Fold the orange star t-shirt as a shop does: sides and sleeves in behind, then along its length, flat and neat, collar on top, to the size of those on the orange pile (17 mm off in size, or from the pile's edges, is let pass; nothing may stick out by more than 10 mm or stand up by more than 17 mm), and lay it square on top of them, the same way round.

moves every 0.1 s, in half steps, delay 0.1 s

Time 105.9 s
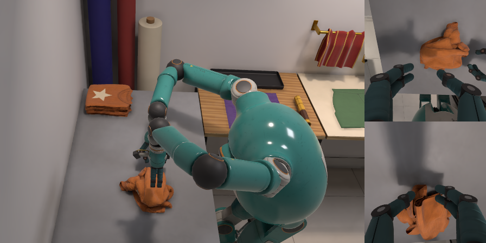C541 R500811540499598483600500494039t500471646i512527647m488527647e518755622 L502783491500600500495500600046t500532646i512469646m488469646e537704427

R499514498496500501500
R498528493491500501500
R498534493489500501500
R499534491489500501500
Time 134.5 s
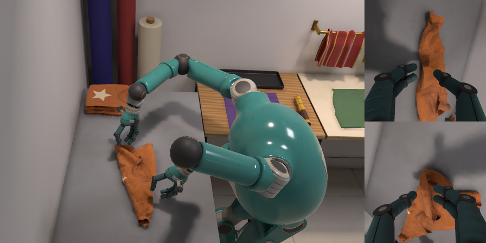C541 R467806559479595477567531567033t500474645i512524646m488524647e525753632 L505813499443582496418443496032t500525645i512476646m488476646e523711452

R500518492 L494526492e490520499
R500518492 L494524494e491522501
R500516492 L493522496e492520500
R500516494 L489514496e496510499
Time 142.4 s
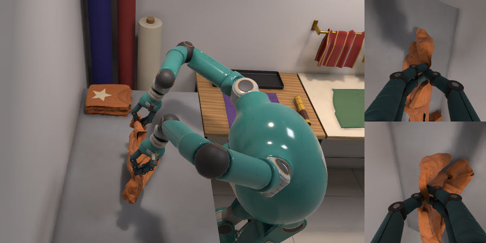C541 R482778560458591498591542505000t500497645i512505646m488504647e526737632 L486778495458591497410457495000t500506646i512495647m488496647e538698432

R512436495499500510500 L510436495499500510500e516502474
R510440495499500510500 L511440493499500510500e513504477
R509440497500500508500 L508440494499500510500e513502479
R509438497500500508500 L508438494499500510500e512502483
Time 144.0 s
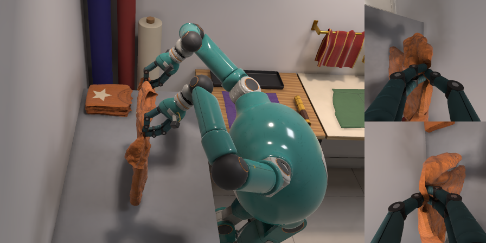C541 R490725557435576496576565504000t500497645i512505647m488504647e532712627 L494725491435576496424435496000t500506646i512495647m488496647e549696421

R509440499500500508500e519464491 L510440495499500510500e501498504
R509444497501500509500e521464492 L510444495499498510500e494500506
R505466497500500506500e516476495 L505468497
R501488498 L500488500
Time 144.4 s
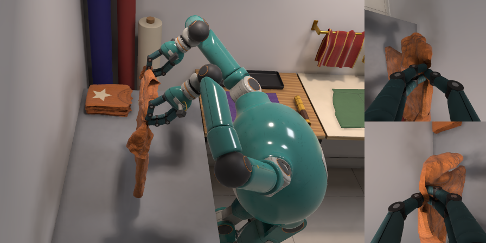C541 R492712557430572496571570504000t500497645i512505647m488504647e537704625 L496712490430571496429430496000t500506646i512495647m488496647e550694422

hold
hold
hold
R502500501
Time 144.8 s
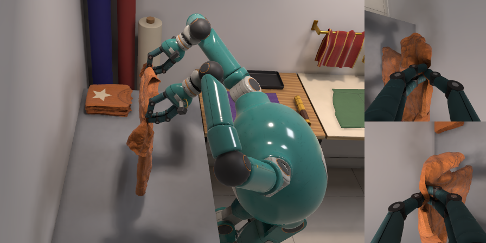C541 R492710556430571496571571504000t500497645i512505647m488504647e538703625 L496710490430571496429429496000t500506646i512495647m488496647e550694422

hold
hold
hold
hold
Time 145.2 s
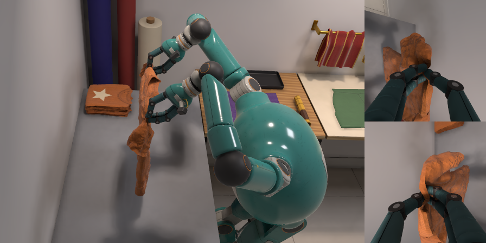C541 R492710556430571496571571504000t500497645i512505647m488504647e538703625 L496710490430571496429429496000t500506646i512495647m488496647e550694422

hold
hold
hold
hold
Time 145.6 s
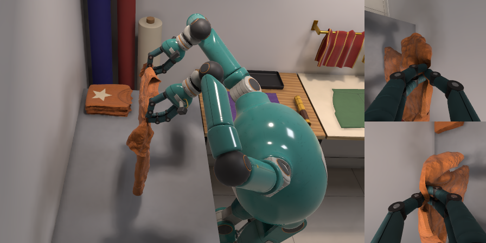C541 R492710556430571496571571504000t500497645i512505647m488504647e538703625 L496710490430571496429429496000t500506646i512495647m488496647e550694422

hold
hold
hold
hold
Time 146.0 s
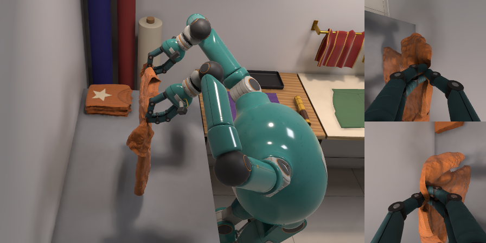C541 R492710556430571496571571504000t500497645i512505647m488504647e538703625 L496710490430571496429429496000t500506646i512495647m488496647e550694422

hold
hold
hold
hold
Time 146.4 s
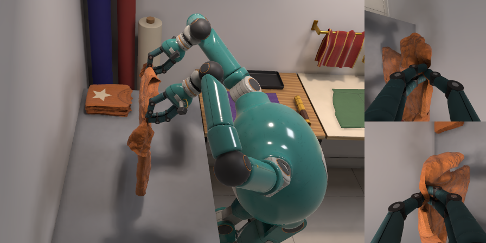C541 R492710556430571496571571504000t500497645i512505647m488504647e538703625 L496710490430571496429429496000t500506646i512495647m488496647e550694422

hold
hold
hold
hold
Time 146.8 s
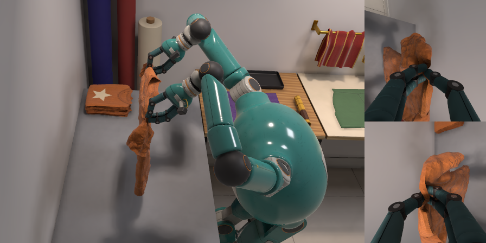C541 R492710556430571496571571504000t500497645i512505647m488504647e538703625 L496710490430571496429429496000t500506646i512495647m488496647e550694422

hold
hold
R510502501501500498500 L513502500501500498500
R522502503501500496500 L525502501499500496500
R533502502500502494500 L531502501500500494500
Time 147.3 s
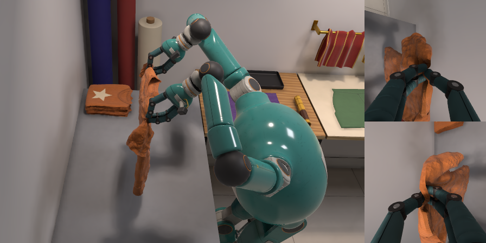C541 R493711556430571496571570504000t500497645i512505647m488504647e538703625 L497711490430571496429430496000t500506646i512495647m488496647e551694422

R537504503500502492500 L535504502500500494500
R539506502500500492500 L539506502500500492500
R541506502500500492500 L544506501500500492500
R545504503500500492500 L546506501501500490500
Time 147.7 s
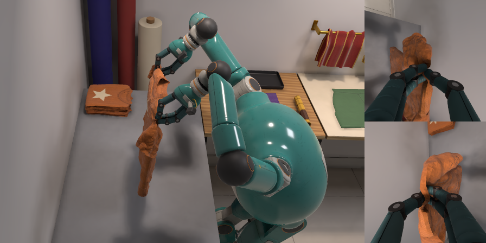C541 R501712557434575496575566504000t500497645i512505647m488504647e539702625 L505712490434575496425433496000t500506646i512495647m488496647e552693422

R549506505501500490500 L547506502501500490500e515490498
R553506504501500490500 L551508503501500490500e517488499
R556506502501500490500 L553508504501500490500
R555508504502500488500e516488503 L555506504500500487500
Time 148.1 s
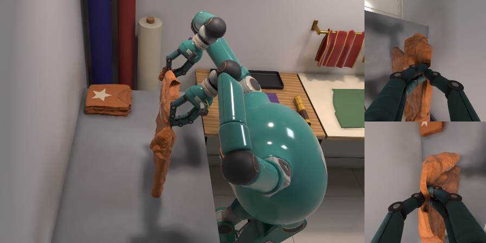C541 R512713557439579496579561504000t500497645i512505646m488504647e541700626 L516713491439579496421439496000t500506646i512495647m488496647e555691421

R553508504500500487500e516488503 L556508502500500487500
R556506502500500487500e512488502 L556508502502500488500
R558506503502500488500e511488499 L555508504502500488500
R556508502502502488500e511490499 L553508504499500489500e500496506
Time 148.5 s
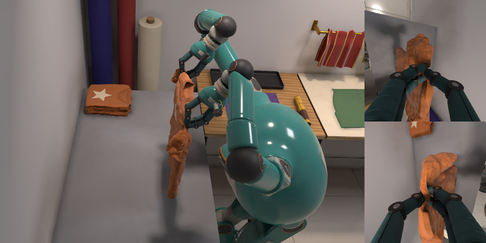C541 R524715558446584497584554505000t500497645i512505646m488504647e544698627 L528715491446584497416446496000t500506646i512495647m488496647e558689421

R553508504502500488500e511490499 L553508504499500489500e493500508
R551506503501500490500 L551508503502500488500e498496506
R549506503499500489500 L547506502501500490500
R546506501499500489500 L546506501501500490500
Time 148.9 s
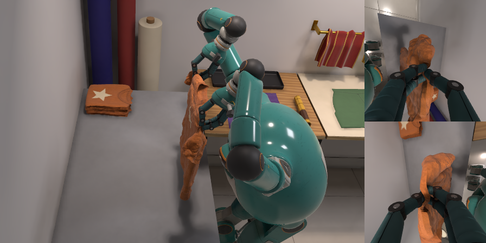C541 R536716559453588498588547505000t500497645i512505646m488504647e547695626 L540717492453588497412453496000t500506646i512495647m488496647e558688423

R543506503501500490500 L543506503501500490500e498498508
R539504502500500492500 L539506503500500492500e490500512
R535504502500500492500 L535506502500500492500e493498510
R530504503500500492500 L531504501500500494500
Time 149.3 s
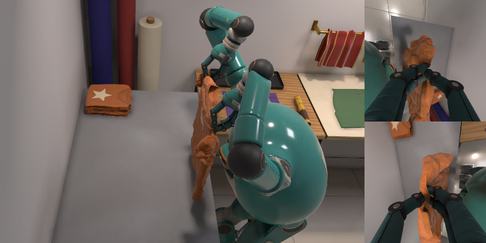C541 R546718559459591498591541505000t500497645i512505646m488504647e549694626 L550718493459591498409459495000t500506646i512495647m488496647e558687424

R527506502 L525504501499500496500
R515510500501500496500 L513510500499500496500
R500516500 L502518501
R492520500 L494520500
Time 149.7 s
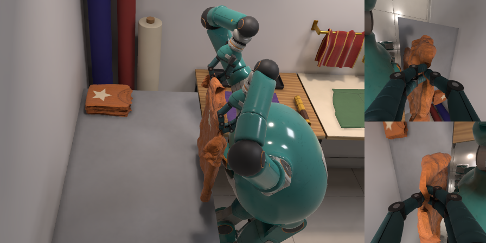C541 R552719560462593498592538505000t500497645i512505646m488504647e550693626 L556719493462593497407462496000t500506646i512496647m488496647e558687425

R494520500 L492520500
R496520501 L494520498
R496518501 L496518499
R494518500 L494518498
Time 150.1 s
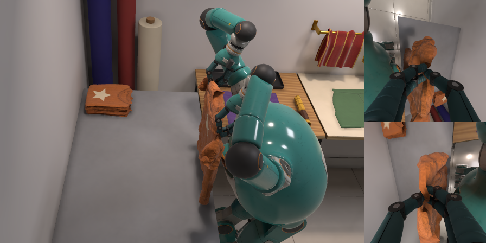C541 R551724560463593498593537505000t500497645i512505646m488504647e549694627 L554724493463593497407463496000t500506646i512496647m488496647e557688424

R492520500 L492520500
R482524499e497512510 L481524500
R469528499e495516511 L469528499
R463530499 L461530497
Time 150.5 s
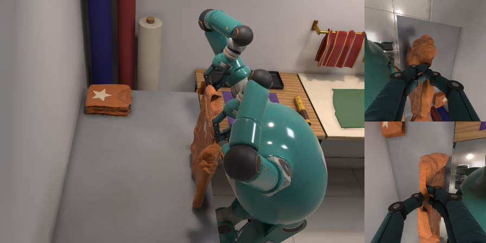C541 R548728559463593498593537505000t500497645i512505646m488504647e548696629 L552729493463593497407463495000t500506646i512496647m488496647e555690423

R461530497 L461530497
R461530497 L463530497
R463530499 L463530497
R459536498 L459534498e487520488
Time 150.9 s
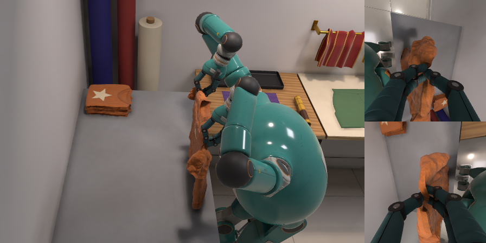C541 R540735559463593498593537505000t500497645i512505646m488504647e545701630 L543735492463593497407463495000t500506646i512496647m488496647e551695421

R455540497499500498500 L455538497501500498500e486522490
R453542498499500496500 L453542496501500496500
R453544498 L453544496499500496500
R453544498501500498500 L453542498
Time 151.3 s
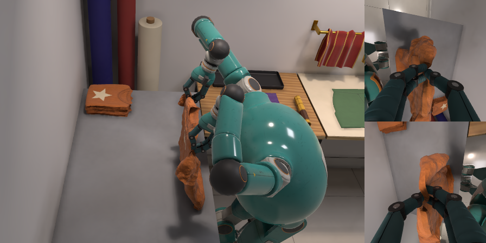C541 R530744558465594498593535505000t500497645i512505646m488504647e541706632 L534744491465593498407465495000t500506646i512496647m488496647e547700419

R453542498501500496500 L453540498501500498500
R453542498e486522504 L453540496501500496500
R453540496499500498500 L453542496
R453540496499500498500 L455540497501500498500
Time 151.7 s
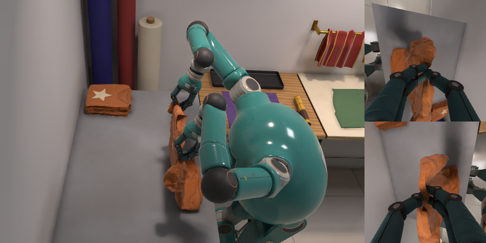C541 R519753558467594498594533505000t500497645i512505646m488504647e537712632 L523753491467594498406467495000t500506646i512496647m488496647e543707417

R453542498501500498500 L453540498501500496500
R453544498501500498500 L451542497
R453542498499500496500 L451542495499500498500e485522500
R453542498 L453542496499500496500e487518502
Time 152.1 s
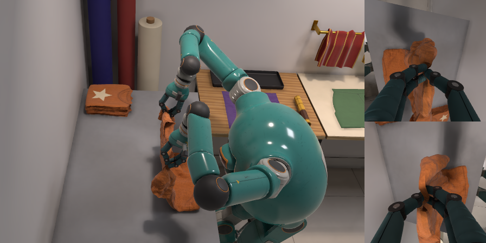C541 R509763557469595498595531505000t500497645i512505646m488504647e533718632 L512763490470595498405469495000t500506646i512496647m488496647e538713417

R453542496501500498500 L453540498e485522502
R453544496501500498500 L453542498501500498500
R453542498501500498500 L453542496501500498500
R453542498501500496500 L453542496501500496500
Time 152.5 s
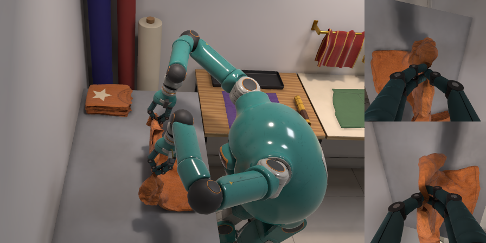C541 R498772556472596498596528505000t500497645i512505646m488504647e529723630 L502772490472596498404472495000t500506646i512496647m488496647e535718417

R453542498 L453540498
R453544498499500498500 L453542498501500498500
R453542498499500498500 L453542496499500498500
R453542496501500496500e484516485 L451542495499500498500
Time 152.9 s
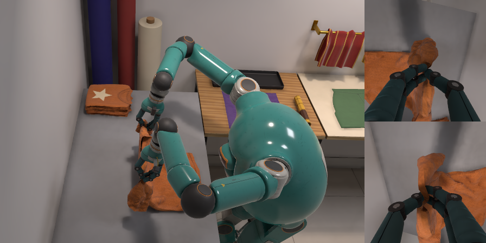C541 R487781556475597499597525505000t500497645i512505646m488504647e525729628 L491781489475597498403475495000t500506646i512496647m488496647e531724419

R453542496501500496500 L451542497501500496500
R453542498 L453542496
R453544498499500498500 L453542498501500498500
R453542498499500498500 L451540497499500498500
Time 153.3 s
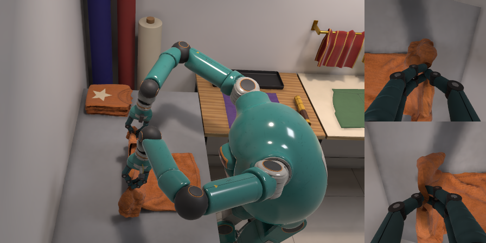C541 R477791555477597499597523505000t500497645i512505646m488504647e521734624 L481791488477597498403477494000t500506646i512496647m488496647e527730422

R453542498501500498500 L453542496501500496500
R453544498501500496500 L453542496
R453542496 L453542496501500498500
R453542496501500498500 L453540498499502498500
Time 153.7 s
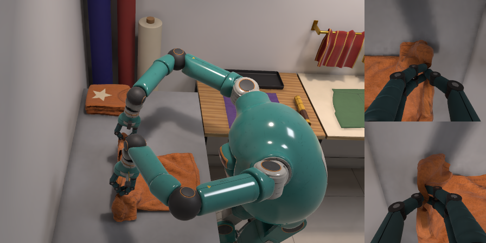C541 R466800555480598499598520505000t500497645i512505646m488504647e517740619 L470800488480598499402480494000t500506646i512496647m488496647e523736426

R453542498501500498500 L453540498499500498500
R453542498501500498500 L451542495501500498500
R454542499501500498500 L453542496501500496500
R465534498501500496500 L463532497
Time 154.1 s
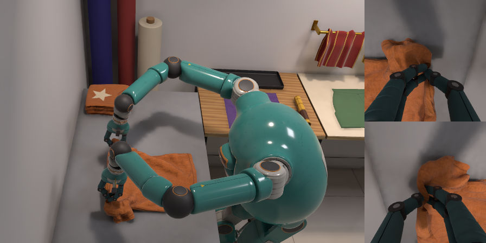C541 R456809554482598499598518505000t500497645i512505646m488504647e513746612 L460810487482598499402482495000t500506646i512496647m488496647e519743432

R479524500 L477522499499500498500
R492510500 L490510499
L498504499
R500500500
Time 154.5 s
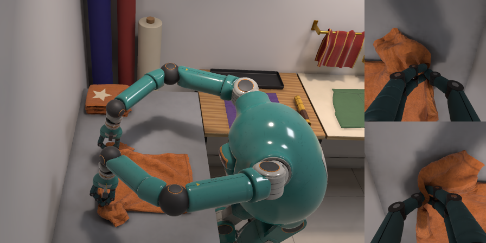C541 R450815554484599499599516506000t500497645i512505646m488504647e512750607 L454815487485599498401485495000t500506646i512496647m488496647e517747436

hold
hold
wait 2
R492508500499500498500 L492508500
R484518499 L484518499501500498500
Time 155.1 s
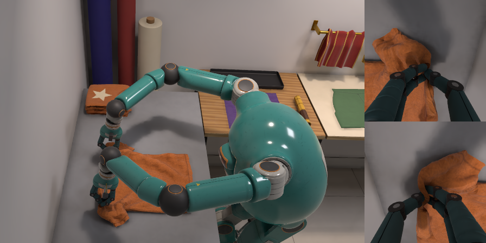C541 R450815554484599499599516506000t500497645i512505646m488504647e512750607 L454815487484599498401484495000t500506646i512496647m488496647e517747436

R480524498501500496500 L480524498
R482520499501500496500 L482520499501500498500
R490512499 L490512499501500498500
R498504501
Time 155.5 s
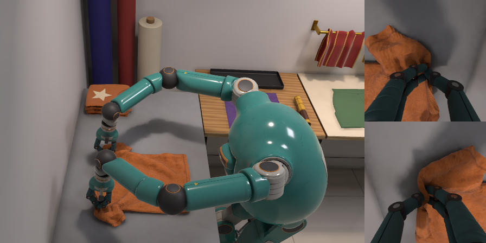C541 R446819554486599499599514506000t500497645i512505646m488504647e510753603 L450819487486599499401486495000t500506646i512495647m488496647e516750440

hold
hold
hold
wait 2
R496504501t500529480i500477487m500474485 L496502499t500469479i500526485m500526485
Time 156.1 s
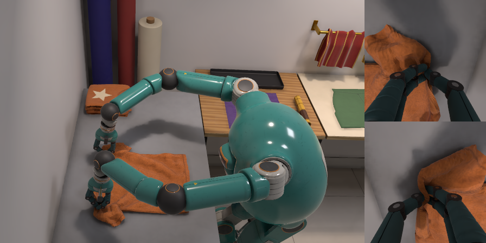C541 R446820554486599499599514506000t500497645i512505646m488504647e510753602 L450820487486599499401486495000t500506646i512495647m488496647e516750440

R494506500t500516489i500489493m500487492 L492506500t500482488i500514491m500513491
R492508500t500492498i500509499m500509498 L492508500t500506497i500492498m500491498
R492506500t500476500i500522500m500522499 L492506500t500521499i500478499m500478499
R492504500t500473501i500524501m500525500 L492504500t500524501i500476500m500475500
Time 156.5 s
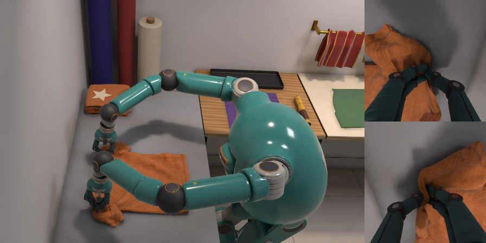C541 R445821554486599499599514506000t500496644i512506645m488505646e510754601 L449821486486599499401486495000t500507644i512494646m488495646e515751441

R490500499i500517501 L492500500m500482501
R490498499t500493501i500508501m500509501 L489498501t500507501i500493501m500492501
R490500499m500504501 L489498501t500501500i500498500m500498500
R490500499 L490500499
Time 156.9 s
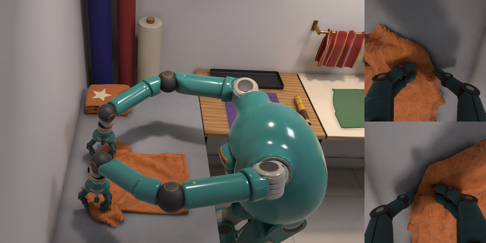C541 R443821554486599499599514506040t500470645i512528646m488528646e509755599 L447821486486599499401486495040t500530645i512472646m488472646e515751443

R490500499t500501500i500501500 L490498499
R490500499m500501500 L490498499
R490498499 L490496499
R490488499499500502500 L490486499
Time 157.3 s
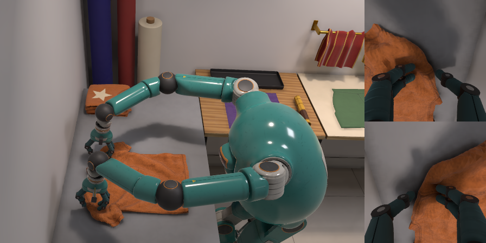C541 R441820553487599499599513506042t500471646i512530647m488529647e509755597 L444821486486599499401486495040t500529645i512472646m488472646e514752445

R492474500i500499500m500499500e498480499 L492474500499500502500
R491468501501500504500i500498500m500498500 L492468500499500504500
R492468500 L494470500499500504500
R492466500499500504500 L492466500e501476502
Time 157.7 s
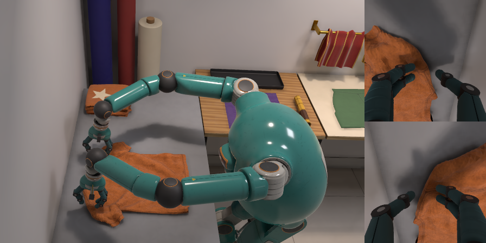C541 R439816553485599499599515506041t500471646i512529647m488529647e509752596 L443816486485599499401485495040t500529645i512472646m488472646e514750446

R498466499 L498466499499500502500
R525458501501500498500 L526458504500500500500
R554448500501500496500 L556450507501500496500
R569442500500500494500 L570444505502500494500
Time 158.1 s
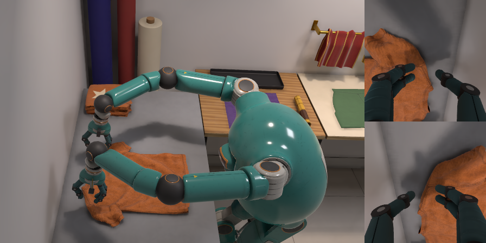C541 R440808553484599499599516506040t500471646i512528647m488528647e509748598 L444808487484599498401484495040t500529645i512472646m488472646e515744444

R571444501500500492500 L572446505500500492500
R571444501500500492500e517460539 L571446507500500492500
R570444503500500494500 L570444509500500492500
R570444503500502492500 L571446507500500492500
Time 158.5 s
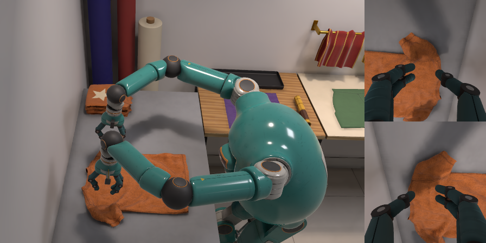C541 R455796553488599499599512506040t500471646i512528647m488528647e513740609 L459796488488599499401488495040t500529645i512472646m488472646e519736434

R571444501500500492500 L569446507500500492500
R570444498500500492500 L569446507500500494500
R569444500500500492500 L571444507500500494500
R568444502500500492500e517466520 L571446507500500492500e518464482
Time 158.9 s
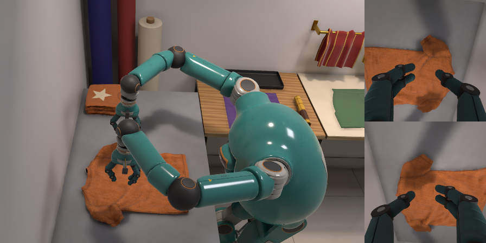C541 R471784554493600500600507505040t500471646i512528647m488528647e517733615 L475784489493600499400493495040t500529645i512472646m488472646e523730429

R571444501500500492500e518466518 L569444507500500492500
R569446500500500492500e519468514 L569446507500500492500e510480495
R565450501500500492500 L565450505500500492500e517472491
R540468500 L539470503
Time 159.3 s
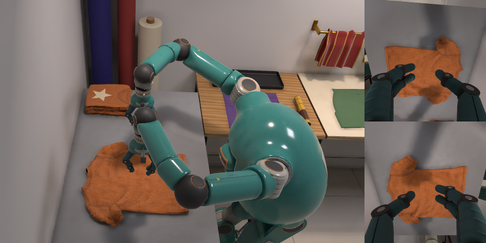C541 R487772554498600500600502505040t500471646i512528647m488528647e521726620 L491772491498600499400498495040t500529645i512472646m488472646e527723425

R513488500 L512490502
hold
hold
hold
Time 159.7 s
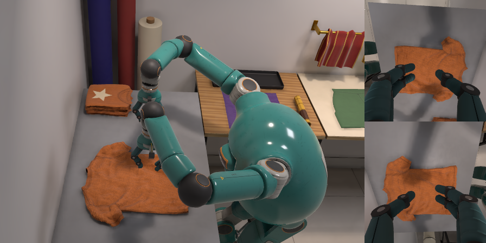C541 R492767554500600500600500505040t500471646i512528647m488528647e522724620 L496768491500600499400500495040t500529645i512472646m488472646e529720425

hold
R512512481501512502500t500503499i500498499m500498499 L489510495502514501500t500502500i500498500m500498500
R522524461503524503500t500506499i500495499m500495499 L476524489503530503500
R527528454505528504500t500502500i500499500m500498500 L471528485505536504500
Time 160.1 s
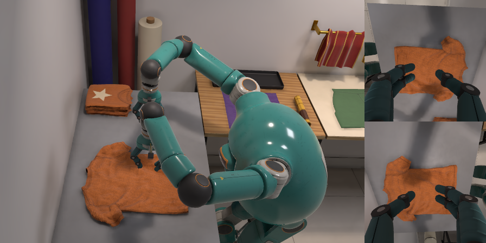C541 R493768552500600500600500502039t500471645i512527646m488528647e522724620 L495768491500600500400500499041t500529645i512472646m488471646e529721424

R527528454505530506500t500499501m500500501 L473526485505536504500
R529528454505530506500 L472526487505534504500
R528526456503528505500m500501500e485494460 L472528487505534504500
R526528456503528505500t500499500e486492456 L472528487506536506500
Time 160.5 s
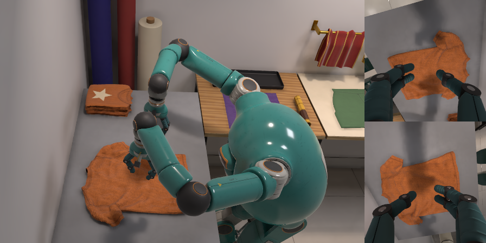C541 R499775542496600505598505480036t500473646i512526646m488526647e518724612 L489775488498600505403497526044t500531645i512470646m488470646e529726421

R527528454503530503500 L472528487506536506500
R529528454503530503500 L473530485505536504500
R529524454503528505500 L473524485505536504500
R529528454505528504500 L472526487505534504500
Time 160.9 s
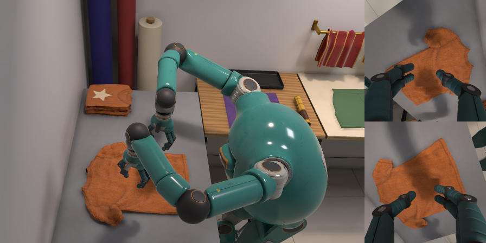C541 R505781532494599509591509459037t500472646i512526646m488526647e514723602 L482781485496599510414492551044t500531645i512470646m488470646e529731419

R527528454505528504500 L472528487505534506500
R527528454503530505500 L473528485505536506500
R528526456503530505500e495498442 L473528485505536504500
R528528456503530503500e498496439 L472528487505536504500
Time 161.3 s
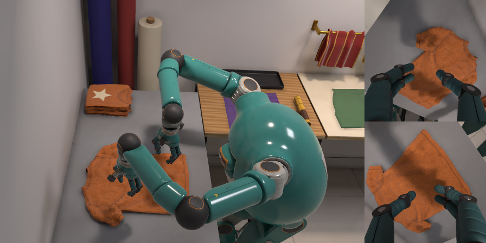C541 R511787522493599514579514440037t500472646i512526646m488526647e512724589 L476787482496599515431487571044t500531645i512470646m488470646e529736417

R527528454503528503500e498500437 L472528487505536504500
R529528454505528506500e499506435 L472528487505536504500
R529526454505528506500 L472526487505536504500
R526526456503528503500 L472526487505536506500
